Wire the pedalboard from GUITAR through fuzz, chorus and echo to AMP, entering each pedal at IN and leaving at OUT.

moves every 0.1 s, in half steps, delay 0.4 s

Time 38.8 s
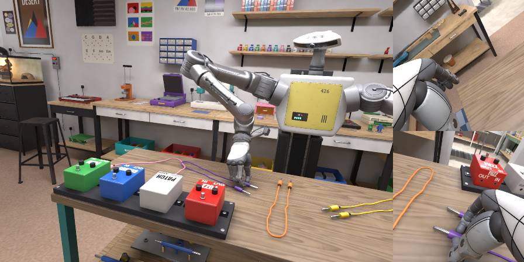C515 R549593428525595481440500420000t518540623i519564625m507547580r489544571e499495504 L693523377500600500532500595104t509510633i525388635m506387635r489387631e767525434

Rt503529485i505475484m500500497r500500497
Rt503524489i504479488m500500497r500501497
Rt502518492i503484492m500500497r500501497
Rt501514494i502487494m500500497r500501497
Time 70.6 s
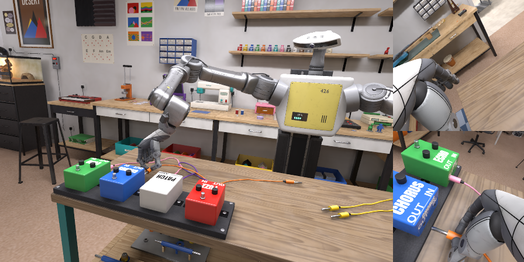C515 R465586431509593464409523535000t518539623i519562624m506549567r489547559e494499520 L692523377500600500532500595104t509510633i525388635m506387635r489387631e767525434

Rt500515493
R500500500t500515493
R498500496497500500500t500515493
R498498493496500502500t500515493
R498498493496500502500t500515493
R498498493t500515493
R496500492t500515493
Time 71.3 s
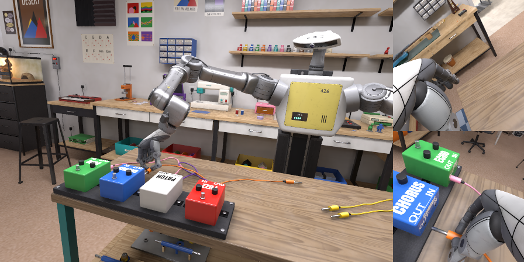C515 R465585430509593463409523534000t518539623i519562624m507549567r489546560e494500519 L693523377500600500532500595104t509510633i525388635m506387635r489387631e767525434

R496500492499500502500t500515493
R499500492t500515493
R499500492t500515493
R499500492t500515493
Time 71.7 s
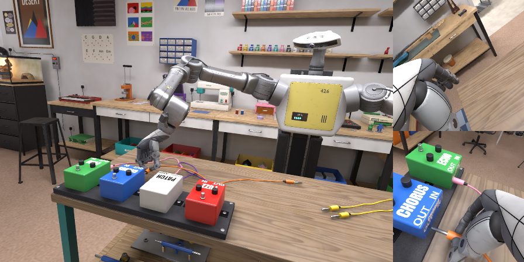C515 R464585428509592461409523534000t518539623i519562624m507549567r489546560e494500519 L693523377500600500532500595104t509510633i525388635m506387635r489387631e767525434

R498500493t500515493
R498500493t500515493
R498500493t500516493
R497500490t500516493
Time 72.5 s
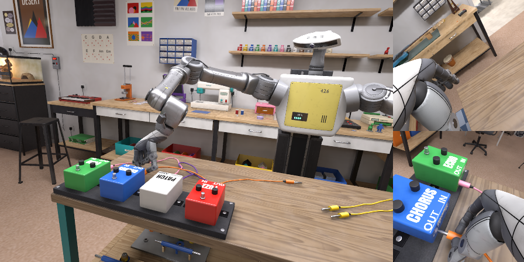C515 R462585425508592461409522534000t518539623i519562624m507549567r489546560e494501515 L693523378500600500532500595104t509510633i525388635m506387635r489387631e767525434

R497498488t503530483i506474483
R497500485t502531482i505473481e506496482
R496500482t503531482i506473482
R496498479t503531482
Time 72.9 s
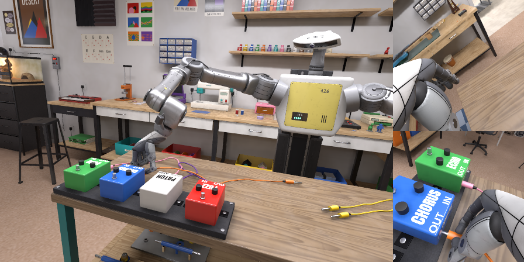C515 R461585423508592461409523534000t518539622i519561624m507549567r489546560e495502513 L693523377500600500533500595104t509510633i525388635m506387635r489387631e767525434

R495498481t504530484i507472480
R495498484t504530484
R497498488t504530484
Rt504530483
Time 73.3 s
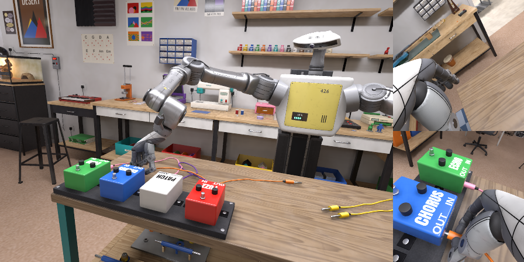C515 R461585421508592461409522534000t518539622i519561624m507549567r489546560e495502511 L693523378500600500533500595104t509510633i525388635m506387635r489387631e767525434

R498498489t504530483
Rt504531483
Rt504531484
Rt504531484
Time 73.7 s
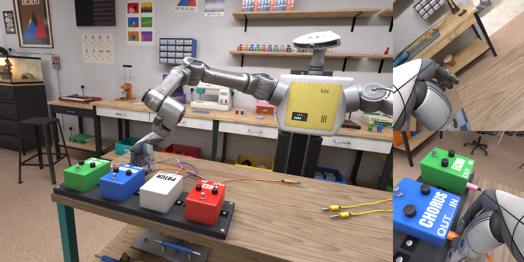C515 R461585420508592462409522534000t518539623i519561624m507549567r489546560e496502510 L693523378500600500533500595104t509510633i525388635m506387635r489387631e767525434

Rt504530484
R499498494t504530483
R502498501t504530483
R503498502t501516493i503485491
R503498502t500499500i500499500
R503498502i500501500
Rt500499500
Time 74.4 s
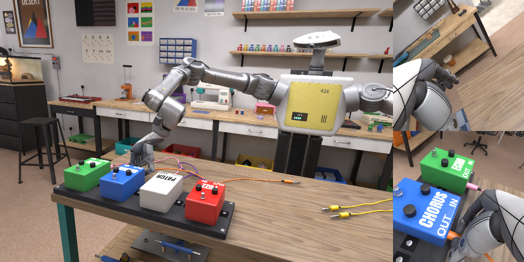C515 R461585420508592461409522534000t518539623i519561624m507549567r489546560e495502510 L693523378500600500532500595104t509510633i525388635m506387635r489387631e767525434

Rt500499500i500501500
hold
Rt499495500i499505500m500500501r500500501
Ri499506499m500499505r500498505
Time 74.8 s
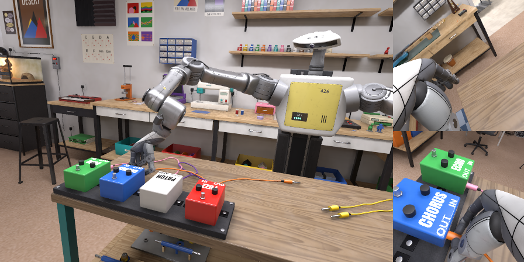C515 R461585420508592461409522534001t518538623i519562624m507549567r489546560e495502511 L693523377500600500532500595104t509510633i525388635m506387635r489387631e767525434

Rm500498508r500497507
Ri500501500m500498508r500497507
R500496500m500500506r500499506
R500486497m500499504
R504472501500498500500m500500502
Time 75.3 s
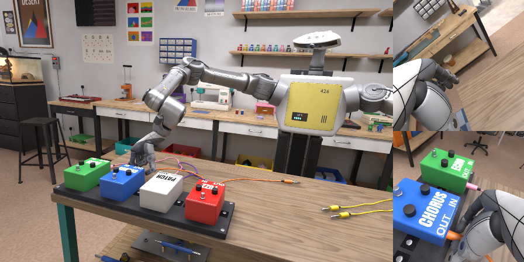C515 R461585420508592461409523534008t517534623i518567624m507549569r489546562e495502511 L693523377500600500532500595104t509510633i525388635m506387635r489387631e767525434

R516460512500496500500m500500502r500500501
R535462519502488501500t500498500i500502500
R558478519500476503500
R585494514502462504500
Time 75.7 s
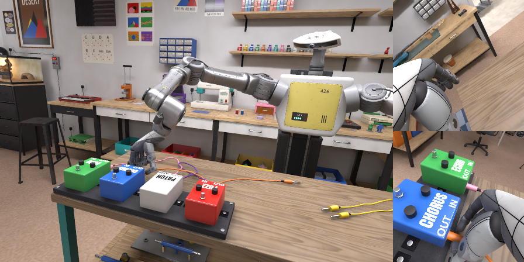C515 R461584420508592461409523534009t517533623i518569624m507547578r489543570e495501511 L692523377500600500532500595104t509510633i525388635m506387635r489387631e767525434

R607502514501452506500
R621500517501448506500
R627500519501444506500e501480526
R628500517501444506500
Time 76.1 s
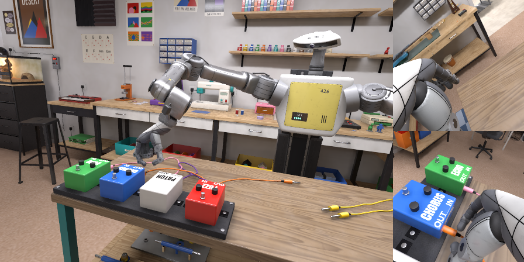C515 R468577423511592462406521525011t516531623i518570624m507547580r489543571e495497517 L693523378500600500532500595104t509510633i525388635m506387635r489387631e767525434

R628502517500444507500
R628502517498444506500
R628502517498442506500
R628502517498442506500e505492486
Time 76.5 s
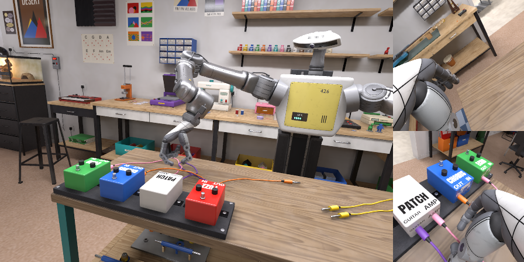C515 R492577426519593468402516489011t516531623i518571624m507547580r489543571e494493524 L693523377500600500532500595104t509510633i525388635m506387635r489387631e767525434

R629502515496444505500e506490479
R629502515498444503500
R628502517498444503500
R628502517495444504500
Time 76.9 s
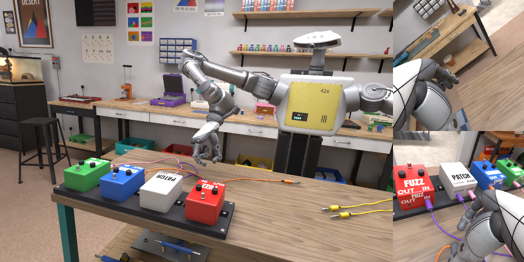C515 R519577430525594477414510450011t516531623i518571624m507547580r489543571e494492526 L693523377500600500532500595104t509510633i525388635m506387635r489387631e767525434

R628502517493444502500e513496450
R619502515493448502500
R606502513496454502500
R586508510497464500500
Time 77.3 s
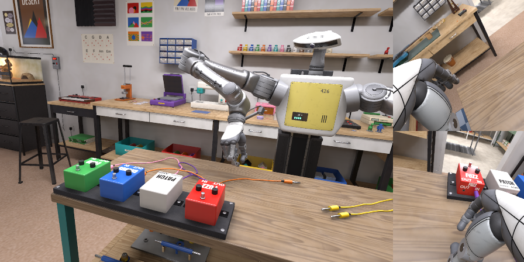C515 R547577433528595486441506420012t516531623i518571624m507547580r489543571e495491520 L693523377500600500532500595104t509510633i525388635m506387635r489387631e767525434

R561520506498476499500
R538528504498486499500
R520530503
R508522503
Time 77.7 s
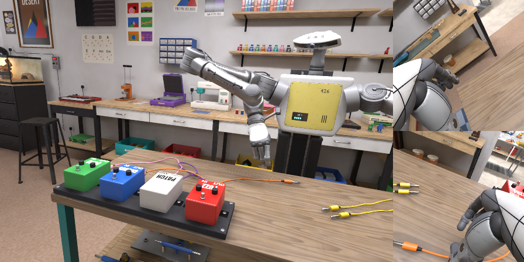C515 R572576436530595493474501403012t516531623i518571624m507547580r489543571e498491509 L693523377500600500532500595104t509510633i525388635m506387635r489387631e767525434

hold
R500502503
hold
hold
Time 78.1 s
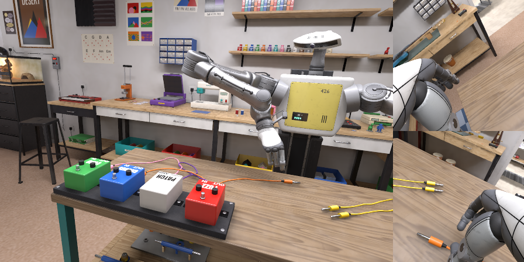C515 R581581437530595496487500401011t516531623i518571624m507547580r489543571e500495501 L693523377500600500532500595104t509510633i525388635m506387635r489387631e767525434

R506508499
R513514500
R524522498498502499500e511510468
R530526497498504499500
R527532498
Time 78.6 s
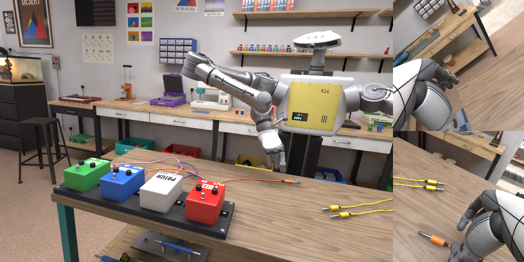C515 R581582437531595496486500401012t516531623i518571624m507547580r489543571e500496500 L693523377500600500532500595104t509510633i525388635m506387635r489387631e767525434

R518532499
R509530502
R503524502
R499518502
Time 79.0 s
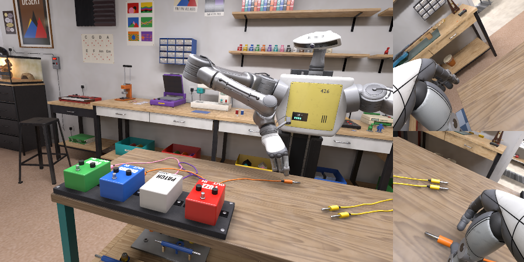C515 R586586436531595495485500401012t516531623i518571624m507547580r489543571e502500494 L693523377500600500532500595104t509510633i525388635m506387635r489387631e767525434

R499514502
hold
hold
Rt501503500i500498500
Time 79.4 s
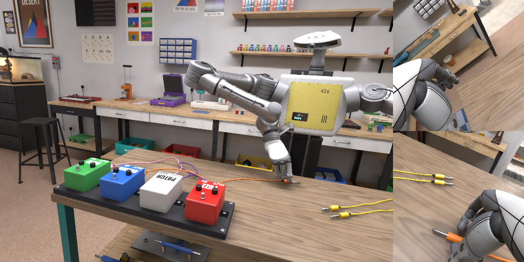C515 R588592436531595495485499401012t516531623i518571624m507547580r489543571e504506490 L693523377500600500532500595104t509510633i525388635m506387635r489387631e767525434

Rt501506500i500494500
hold
Rt501506500i500494500
Rt501506500i501494500
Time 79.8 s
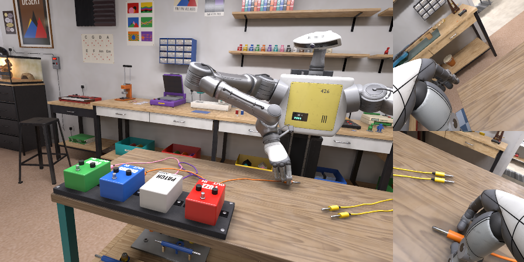C515 R588593435531595495485499401011t516531623i518571624m507547580r489543571e504507490 L693523377500600500532500595104t509510633i525388635m506387635r489387631e767525434

Rt501506500i501494500
Rt500506498i501494497
Rt502517492i503483490m500500497r500501498
Rt504528485i506474482r500500497
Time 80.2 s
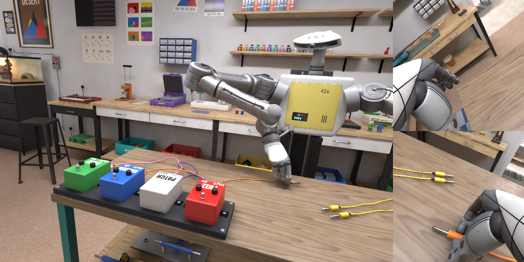C515 R588593436531595495485499401001t518538623i518565624m507547580r489543571e504507490 L693523377500600500532500595104t509510633i525388635m506387635r489387631e767525434

Rt504531482i507472480m500500496r500500497
Rt504532482m500500497r500500497
Rt504532482i507471480m500500497r500500497
Rt503527486i505475484m500500497r500500497
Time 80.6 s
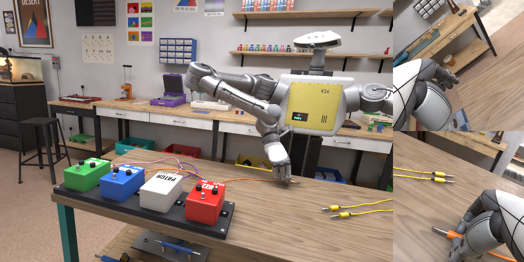C515 R588593436531595495485499401000t518540623i519562624m507547578r489544570e504507490 L693523377500600500532500595104t509510633i525388635m506387635r489387631e767525434

Rt502522489i504480488m500500497r500501497
Rt502516493i503485492m500500497r500501497
Rt501515493m500500497r500501497
Rt502515493m500500497r500501497
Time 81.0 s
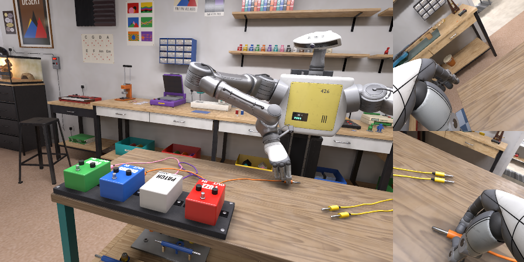C515 R588593436531595495485499401000t518540623i519562624m507547574r489544566e503507490 L693523377500600500532500595104t509510633i525388635m506387635r489387631e767525434

R499502504t502516493m500501498r500501498
Rt502517493m500501498r500502499
R498502503t502517492i500484491m500502499
Rt503518492i501483491
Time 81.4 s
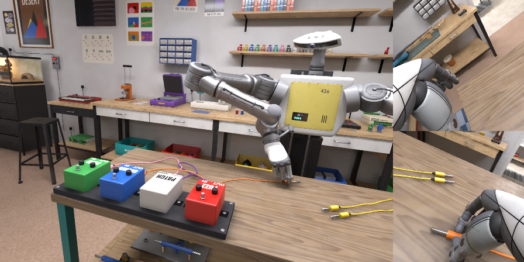C515 R588593436531595495485499401000t518540623i521562624m507547570r489545562e504507490 L693523377500600500532500595104t509510633i525388635m506387635r489387631e767525434

Rt503518492
Rt503518491
R500498503
R500488503
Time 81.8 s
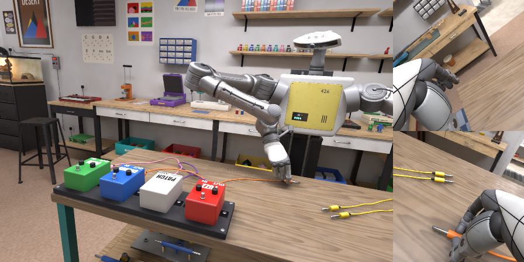C515 R588593436531595495485499401000t518540623i519562624m507549568r489547560e503507490 L693523377500600500532500595104t509510633i525388635m506387635r489387631e767525434

R498466503
R495440504500502500500
R484434505502506501500
R464446505502512501500t503520491i504482490
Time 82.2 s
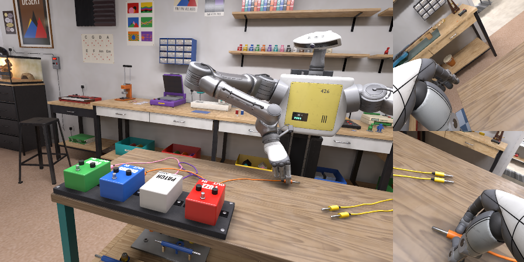C515 R588593436531595495485500401000t518540623i519562624m507549568r489547560e503507490 L693523377500600500532500595104t509510633i525388635m506387635r489387631e767525434

R437468507503520500500t503523489i504479488e481458561
R412486510504526498500t504524488i505478487e476470577
R396498514504532498500t504524488e474482586
R389502513504534498500t504524488e475488589
